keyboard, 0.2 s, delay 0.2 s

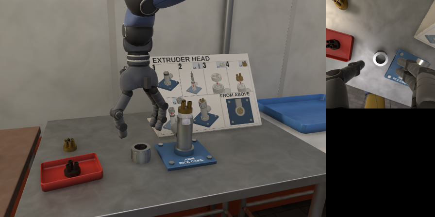R -64 293 690, 0 100 0, 80 0 59, 86, tips 0 -55 177, 15 54 178, -15 54 178. Camera 401, 0 33 95, 100 -1 0

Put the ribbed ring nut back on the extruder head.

> f8 q2
